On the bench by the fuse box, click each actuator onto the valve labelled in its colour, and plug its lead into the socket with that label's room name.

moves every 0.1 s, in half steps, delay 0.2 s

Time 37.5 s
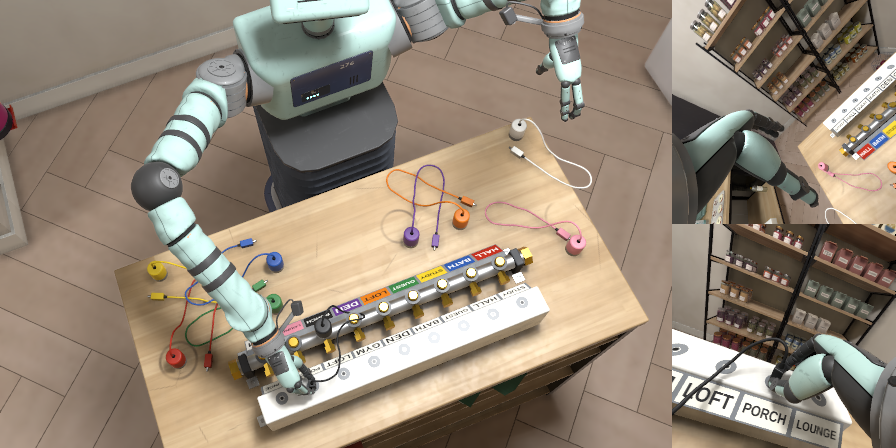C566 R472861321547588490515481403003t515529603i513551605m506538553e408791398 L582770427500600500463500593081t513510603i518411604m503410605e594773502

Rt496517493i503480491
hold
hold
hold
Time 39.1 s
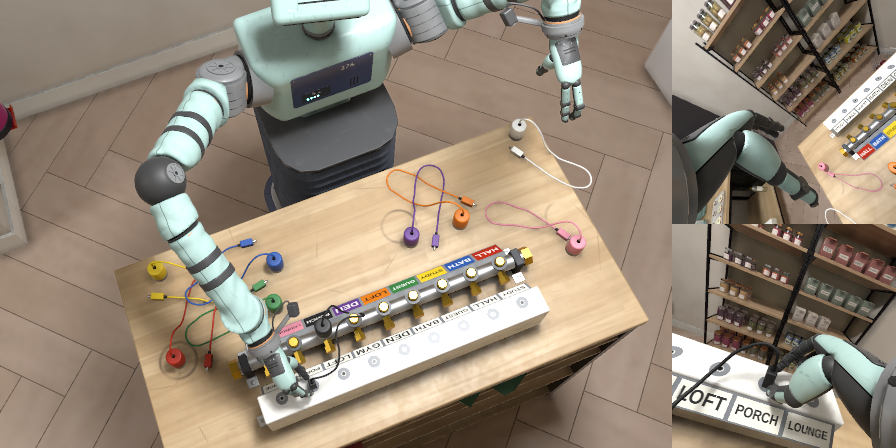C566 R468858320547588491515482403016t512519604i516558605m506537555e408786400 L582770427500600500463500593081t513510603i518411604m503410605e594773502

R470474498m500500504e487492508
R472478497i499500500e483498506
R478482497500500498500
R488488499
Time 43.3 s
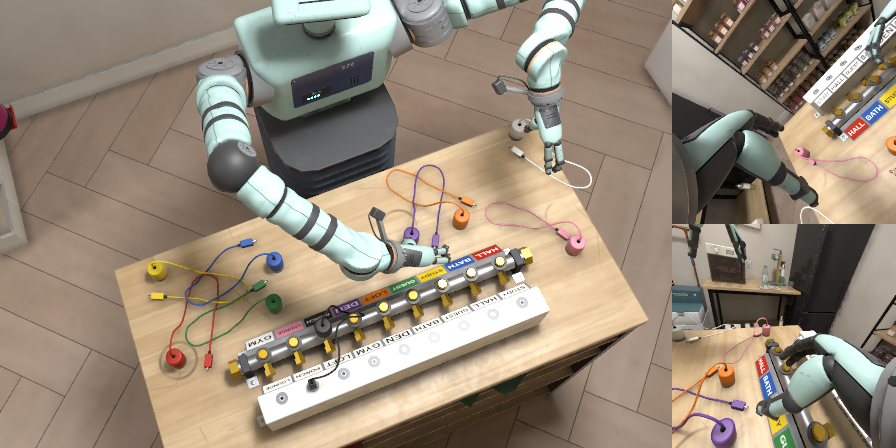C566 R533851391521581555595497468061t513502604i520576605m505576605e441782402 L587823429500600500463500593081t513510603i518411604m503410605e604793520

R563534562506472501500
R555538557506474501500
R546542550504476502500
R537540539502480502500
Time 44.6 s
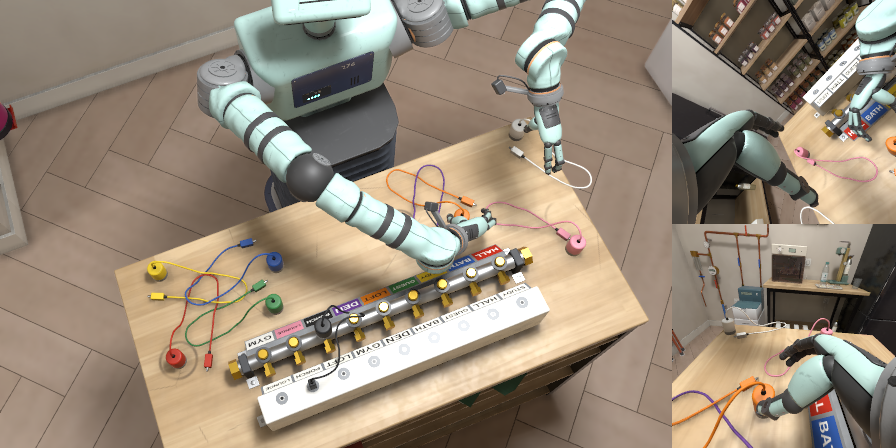C566 R556868413495576564600502506061t513502604i520576605m505576605e473807408 L587823429499600500463500593081t513510603i518411604m503410605e604792519

L496496501
R494496499 L494494501
hold
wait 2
R495510507500498498500t500505500i500495500m500495500
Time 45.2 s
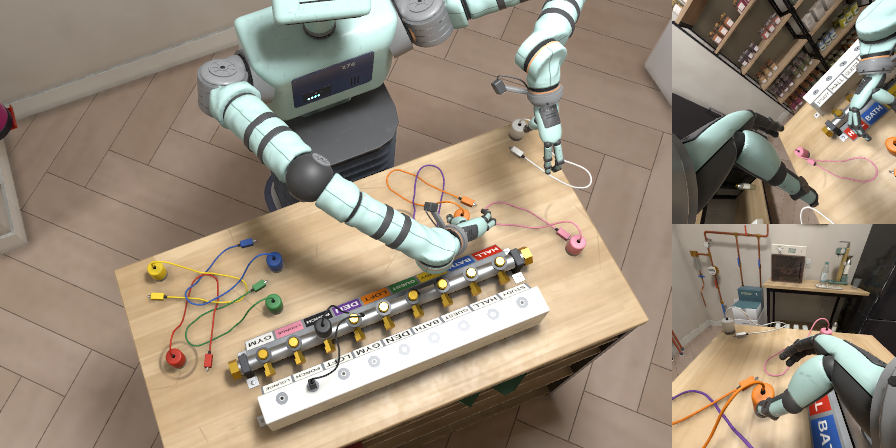C566 R556868413495576564600501506061t513502604i520576605m505576605e473807408 L587823429500600500463500593081t513510603i518411604m503410605e604792519

R494526513500496498500i500494500
R494538517500494498500t500505500i500494500m500495500
R494542519498494498500t500505500i500495500m500495500
R494540519t500505500i500495500m500495500
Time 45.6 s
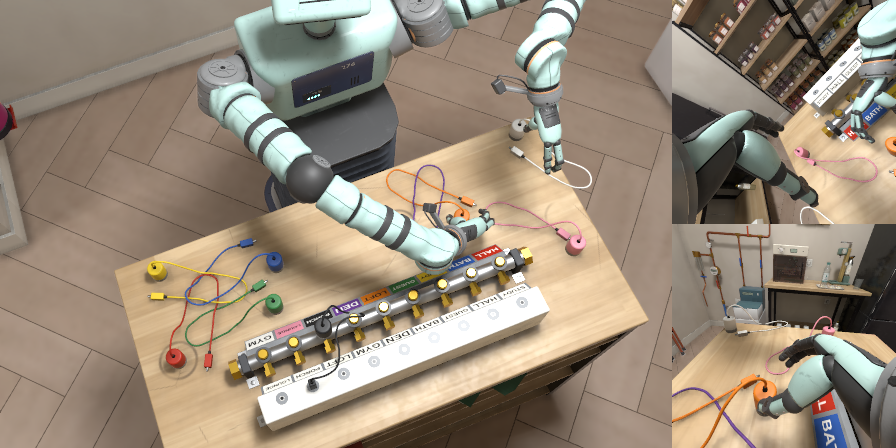C566 R555871414494576564600501508054t513505604i520572605m505573605e473809408 L587823429499600500463500593081t513510603i518411604m503410605e604792519

R496534518500498500500t500504500i500495500m500495500
R496526514t500504500i500495500m500495500
R497518510t500504500i500495500m500495500
R495508505t500504500i500495500m500495500
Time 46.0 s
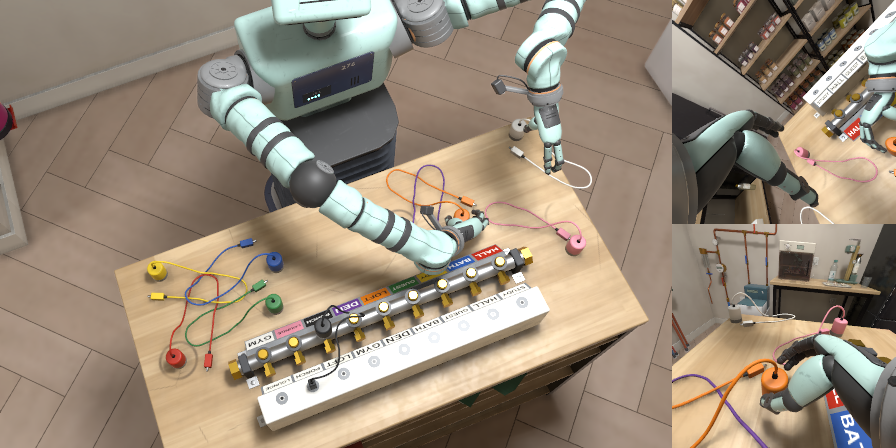C566 R555881418493576564599500511042t513511604i520565605m505567605e475816408 L587823429499600500463500593081t513510603i518411604m503410605e604792519

Rt500504500i500495500m500495500
Rt500504500i500495500m500495500
Rt500504500i500495500m500495500
Rt500501500i500499500m500499500
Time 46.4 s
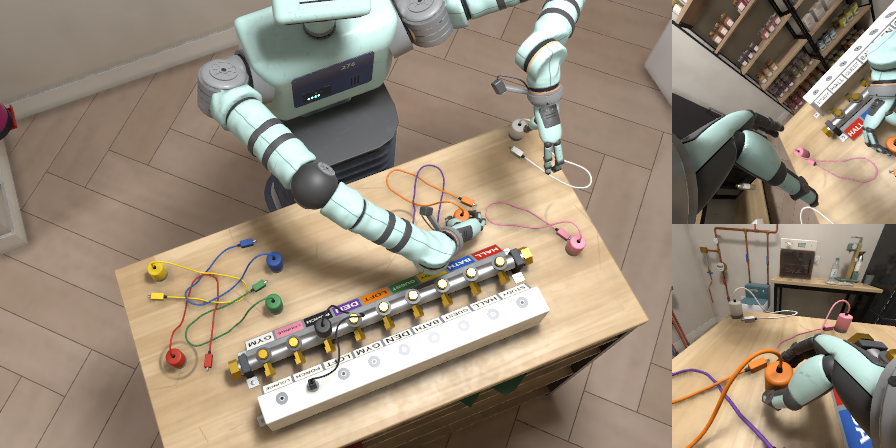C566 R555884419493577564599500511032t513515605i520559605m505561605e475816408 L587823429499600500463500593081t513510603i518411604m503410605e604792519

Rt501511498i499496499m500496498
Rt502522494i498491497m500491496
Rt503529491i498487496m500487495
Rt502527491
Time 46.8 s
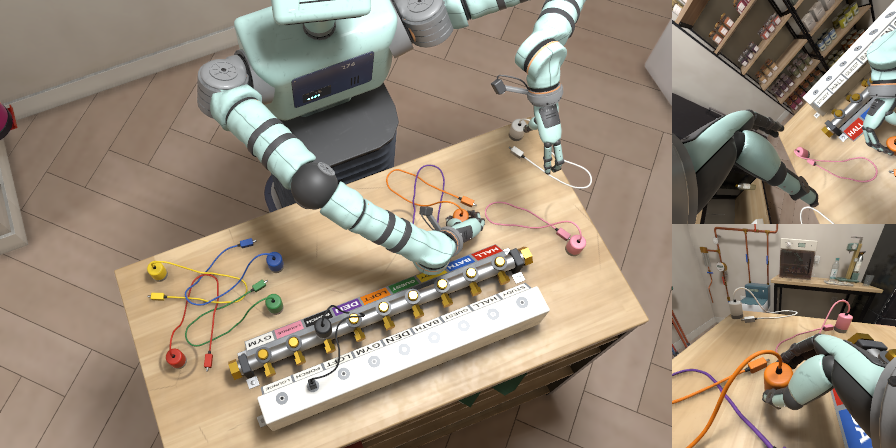C566 R555884419493577564599500511029t513517604i520557605m505559605e475816408 L587823429499600500463500593081t513510603i518411604m503410605e604792519

Rt502528491i498486496m499486495
hold
Rt502527491
R498494502
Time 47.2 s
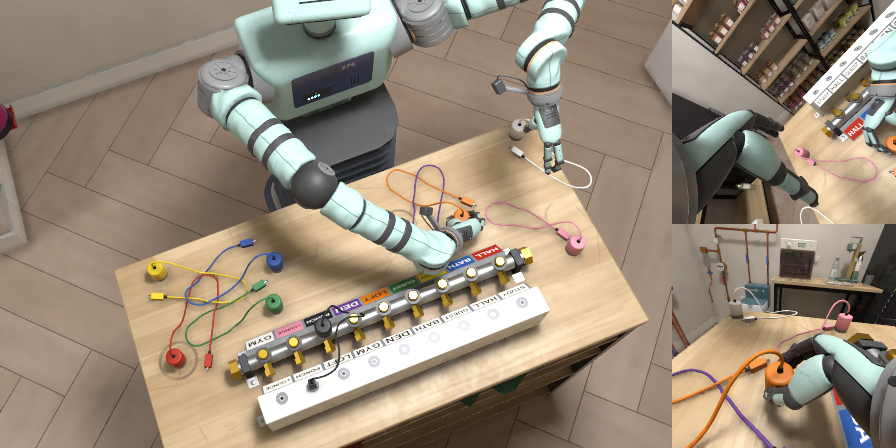C566 R555883419493577564599500511027t513518604i520557605m504559605e475816408 L587823429499600500463500593081t513510603i518411604m503410605e604792519

R496476501
R494454499500502500500
R491432495500506500500
R487418490500512500500
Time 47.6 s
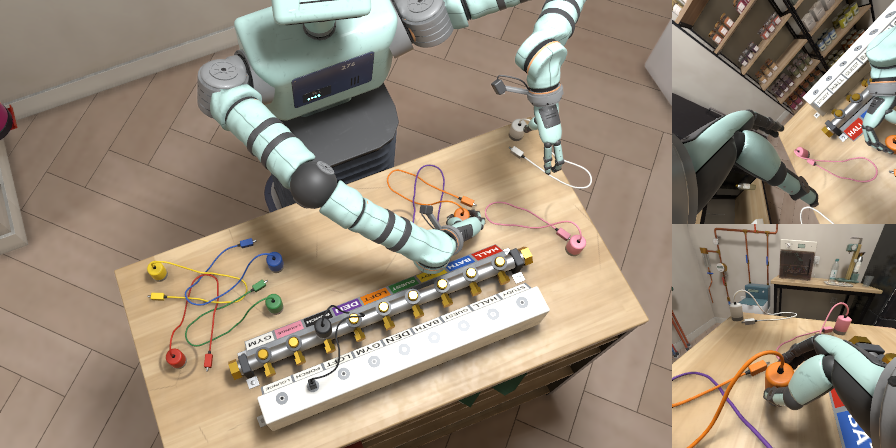C566 R555880419493577564599500511027t513518604i519557605m504559605e474815408 L587823429499600500463500593081t513510603i518411604m503410605e604792519

R480414479500520500500e466420496
R472416466500528500500
R462424453500532500500
R453436440500536500500
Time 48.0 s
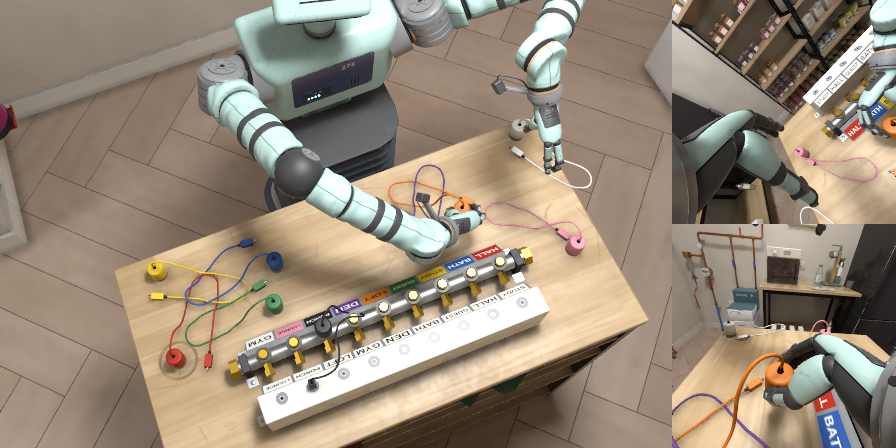C566 R551861414503577564600500495027t513518604i519557605m504559605e466795406 L587823429499600500463500593081t513510603i518411604m503410605e604792519

R446448433500536500500 L496496501
R440458432500536500500t501527491i499486496m501486495
R436466431500536500500
R432470431500536500500
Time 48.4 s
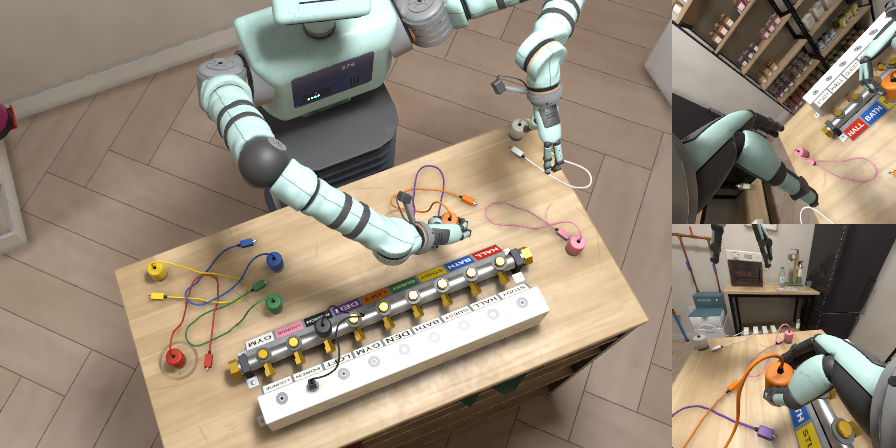C566 R542851401518577561596500472027t513518604i519557605m504559605e454785405 L586822429499600500463500593081t513510603i518411604m503410605e604792519

R432472431500536500500 L498496502
R432476431500536500500
R430484431500536500500
R430494433500536500500
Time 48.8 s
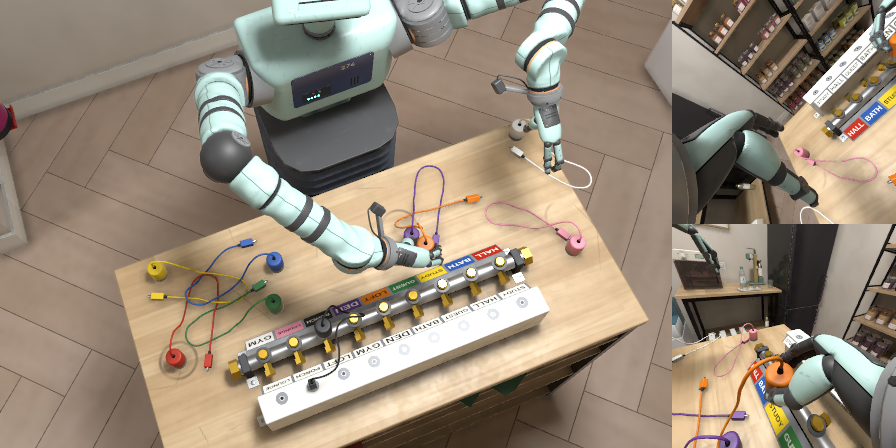C566 R527845383537577553582500443027t512518604i520556605m506559605e436776404 L586822429499600500463500593081t513510603i518411604m503410605e604792519

R435510437500534500500
R442528444500530500500
R455546458500522502500
R466556469500514502500
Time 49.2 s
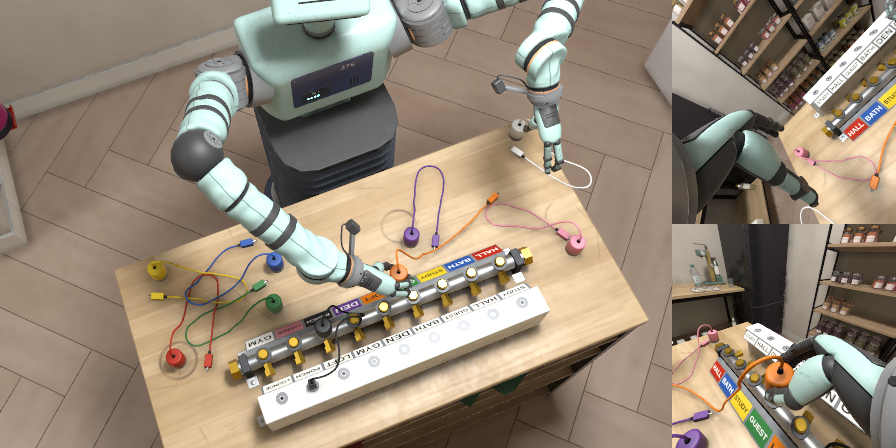C566 R515846370548576543567500426027t512518604i520556605m506559605e427775404 L586822429499600500463500593081t513510603i518411604m503410605e604792519

R478552481500508500500
R489542491
R494522497t504528491i498487496
R498506502
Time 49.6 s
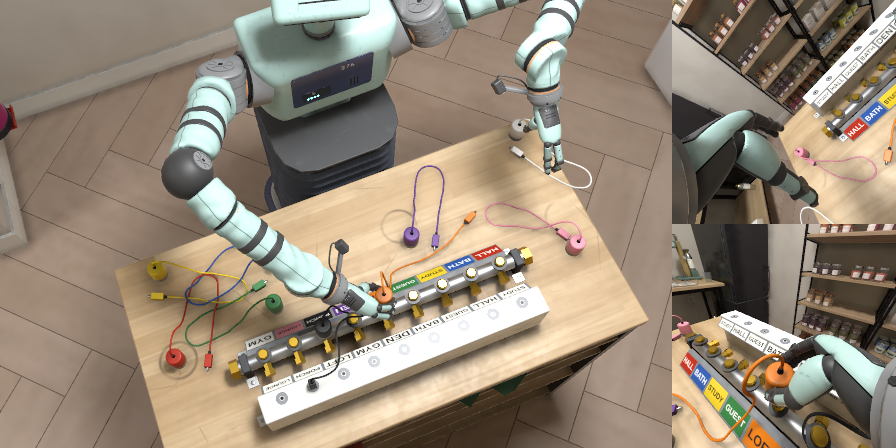C566 R509859363552576538559500419027t511518604i520556605m506559605e421785398 L586822429500600500463500593081t513510603i518411604m503410605e604793519

hold
hold
hold
hold
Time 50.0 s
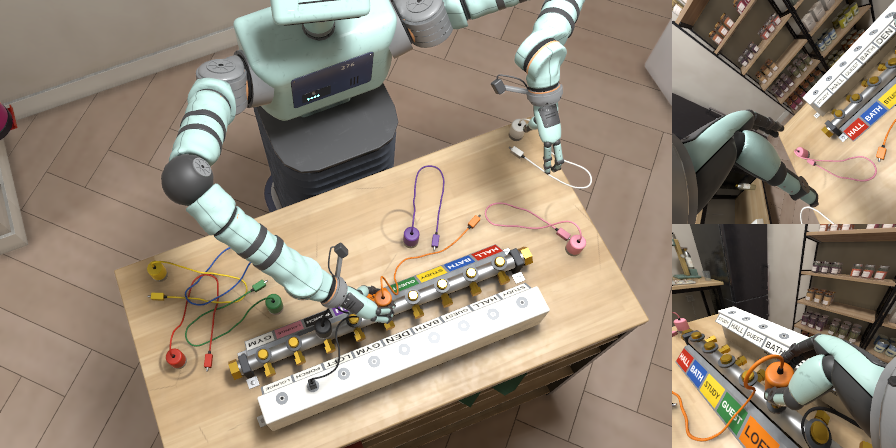C566 R509860363552576538559500419027t512518604i520556605m506559605e421786398 L586822429500600500463500593081t513510603i518411604m503410605e604792519

hold
hold
hold
hold
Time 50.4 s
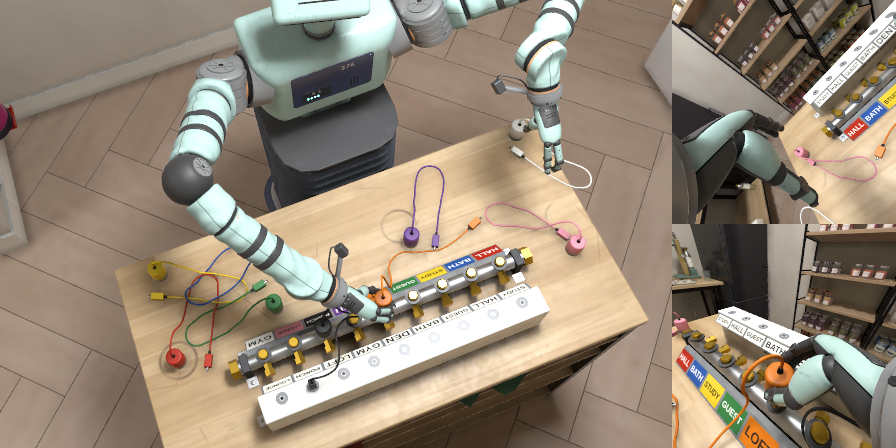C566 R509860363552576538559500419027t512518604i520556605m506559605e421786398 L586822429500600500463500593081t513510603i518411604m503410605e604792519

R500496502
hold
hold
hold
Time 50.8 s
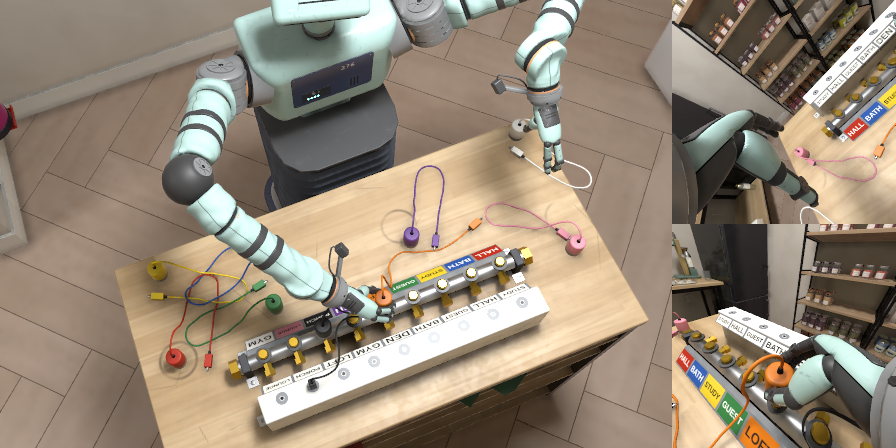C566 R509860363552576538559500419027t512518604i520556605m506559605e421786398 L586822429500600500463500593081t513510603i518411604m503410605e604792519

hold
R498510502498500504500
R498520502495500507500
R498520502t505528491
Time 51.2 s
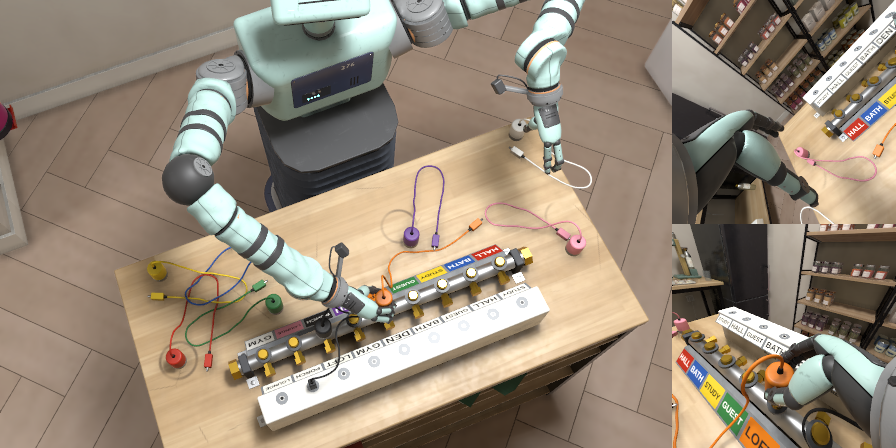C566 R509861363552577538559500419027t512518604i520556605m506559605e421786398 L586822429500600500463500593081t513510603i518411604m503410605e604792519

R498516502498500504500
R498514502
R498512502500500500500
R498508502
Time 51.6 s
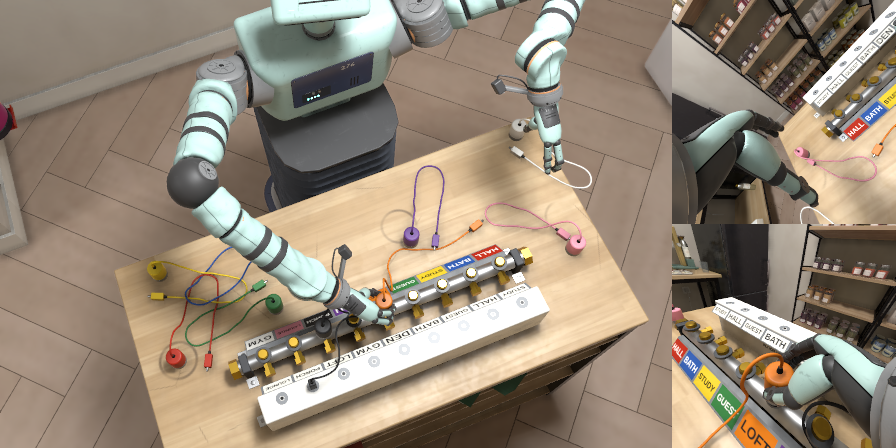C566 R509866363548580536559501419027t514518604i521556605m506559605e423788397 L586822429499600500463500593081t513510603i518411604m503410605e604792519

R498508504
R498512504
R498514502
R498518502t500528491
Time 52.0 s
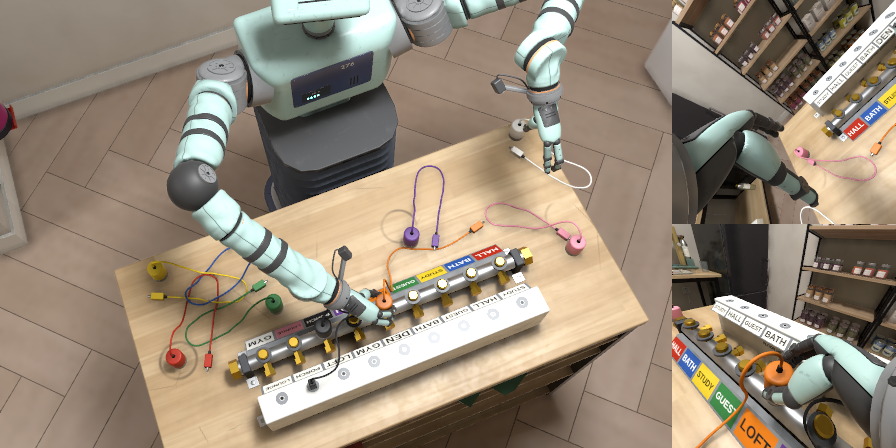C566 R509867363549579536559500419027t515518604i521557605m506559605e422790396 L586822429500600500463500593081t513510603i518411604m503410605e604792519

R498520504
hold
R498518504
hold
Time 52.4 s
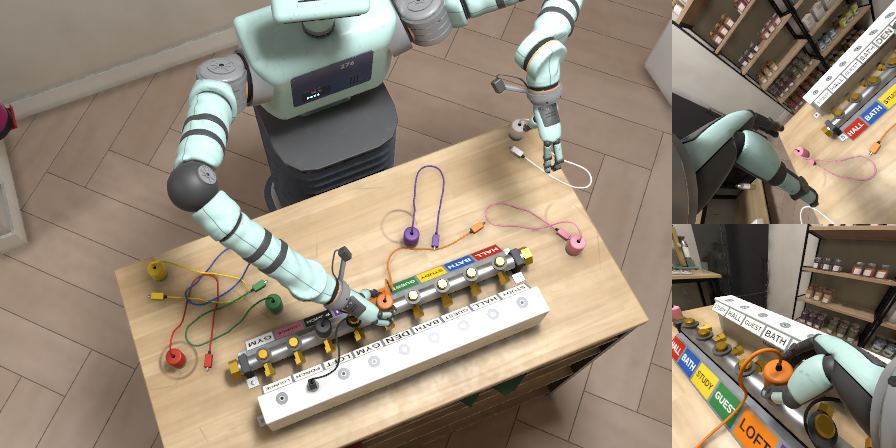C566 R509867363549579536559500419027t516518604i521557605m506558605e422791396 L586822429499600500463500593081t513510603i518411604m503410605e604792519

hold
hold
R500508504
R500498504
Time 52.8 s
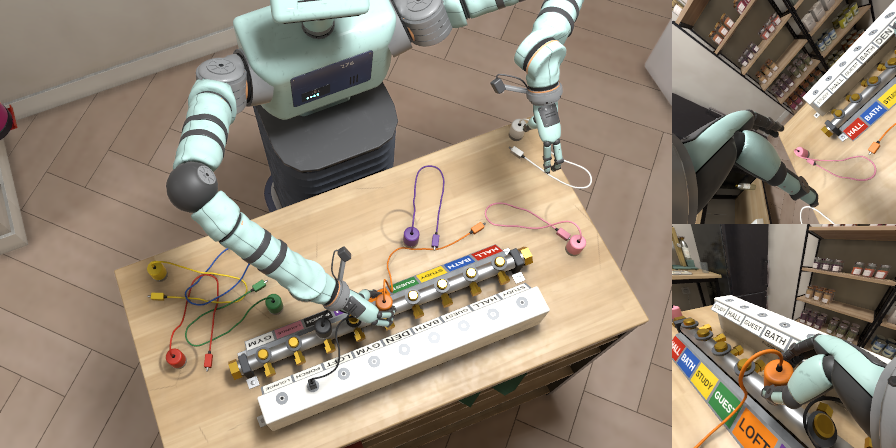C566 R509868363549579536559499419027t516518604i521557605m506558604e422791396 L586822429500600500463500593081t513510603i518411604m503410605e604792519

R500494504
R500492504
hold
hold
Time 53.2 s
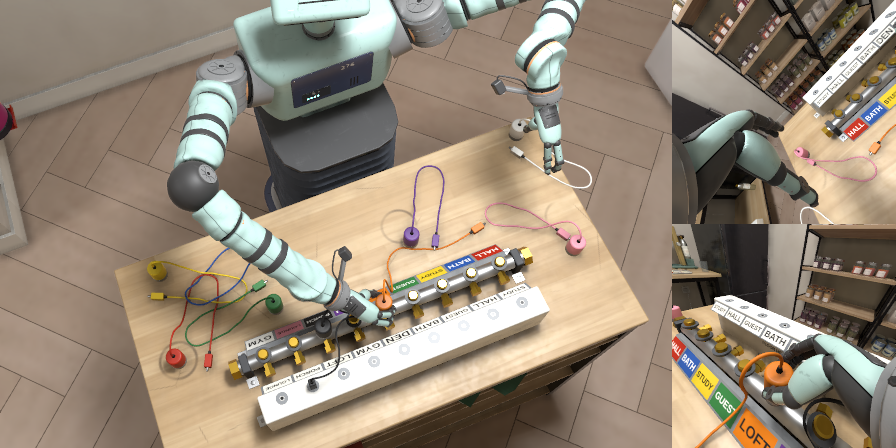C566 R509867363549579536559500419027t514517605i521556605m506558605e423789396 L586822429500600500463500593081t513510603i518411604m503410605e604793519

hold
Rt503528490
R498496504t502522494i498490497m499490497
R498498504t500508499i499497499m500496499
R498500504t500499500i500501500m500501500
Rt500499500
Rt500498500i500501500m500502500
Rt500498500i500502500m500502500
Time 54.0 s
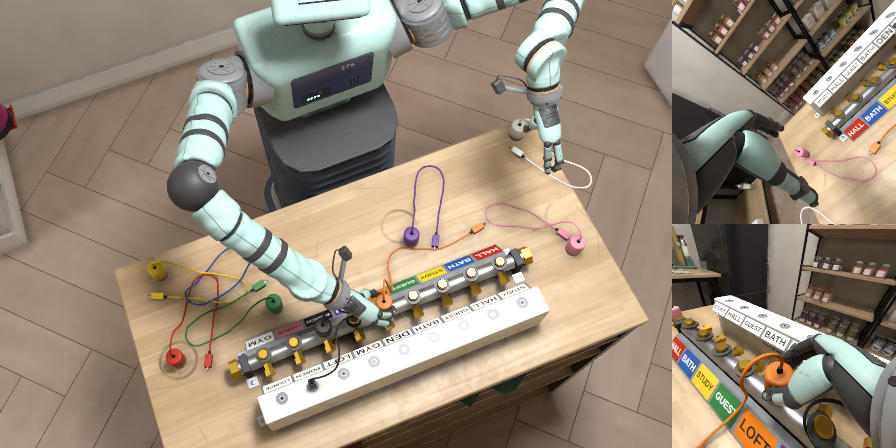C566 R509867363549579536559500419030t514516605i520558605m505560605e422789396 L586822429500600500463500593081t513510603i518411604m503410605e604792520

R498498502t500495500i500506500m500505500
R496490501t499492500i500513500m500512500
R494480499t499492500m500511500
R489466495m500506500
R485452492t499498500
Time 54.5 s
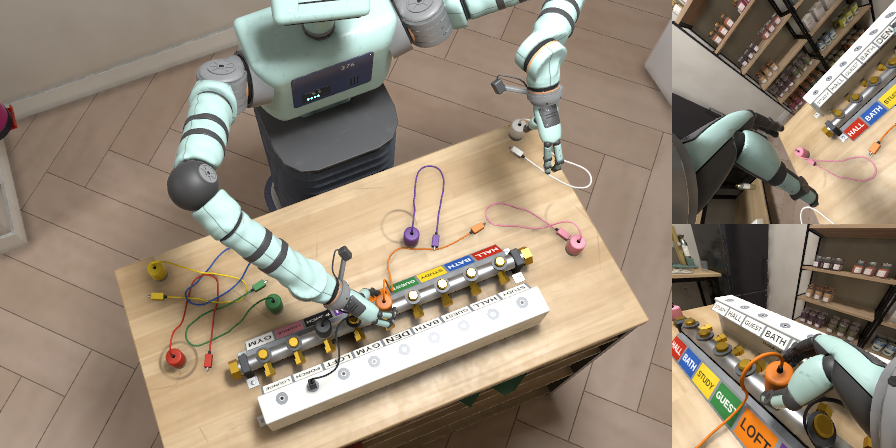C566 R509866363549579536559501419041t514511605i520565605m506566605e423789397 L586822429500600500463500593081t513510603i518411604m503410605e604793519

R483442492
R483442492
R487454492
R491466495
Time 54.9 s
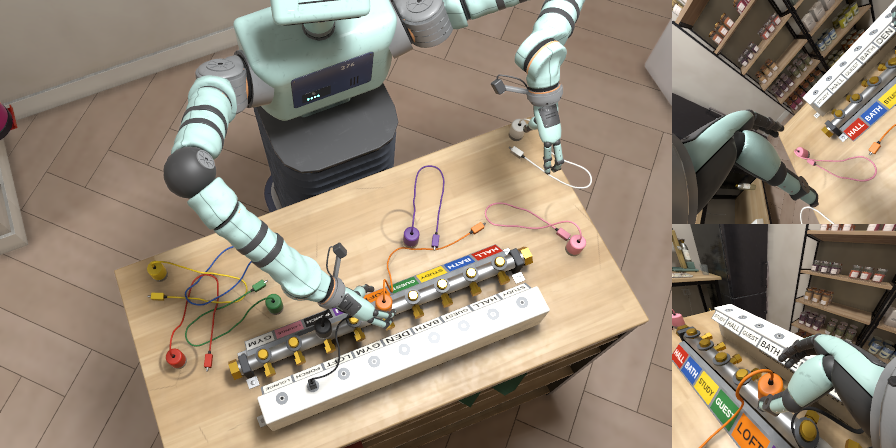C566 R506856361549579536559501419053t513506605i520572605m506572605e422779402 L586822429500600500463500593081t513510603i518411604m503410605e604792519

R494482497
hold
hold
hold
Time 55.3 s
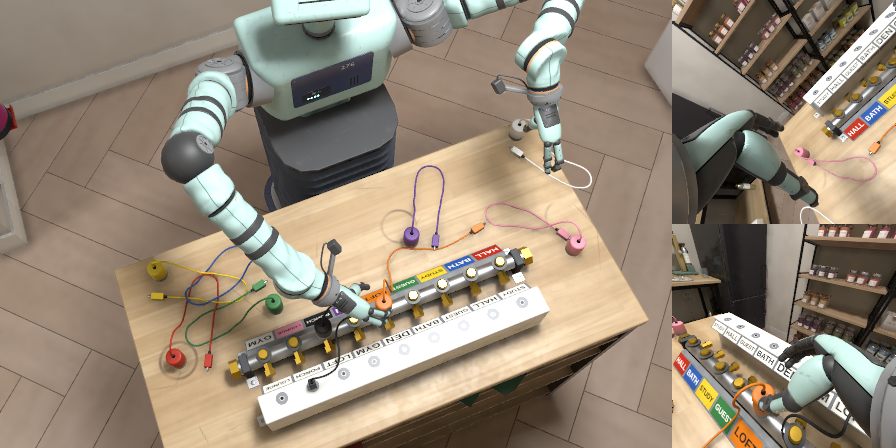C566 R505850360549579536559501419053t513506605i520572605m506572605e423776403 L586822429499600500463500593081t513510603i518411604m503410605e604792519

Rm500499500
Rt500496500i498505501m499491498
Rt500490500i496511500m499472483
Rt500486499i495514499m499467467
Rt500487498i494511498m500476465
